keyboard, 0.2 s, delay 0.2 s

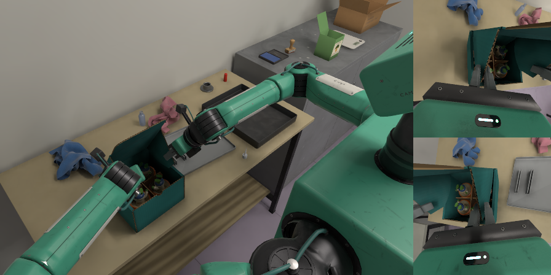R -87 708 687, -58 79 19, 53 19 83, 12. L -210 709 563, -19 79 59, 82 -19 53, 9. Base. Camera 906, 3 68 74, 100 -4 0

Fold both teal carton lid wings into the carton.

R> d3 f10 s3 x2 L> d4 f9 s3 j1 x1
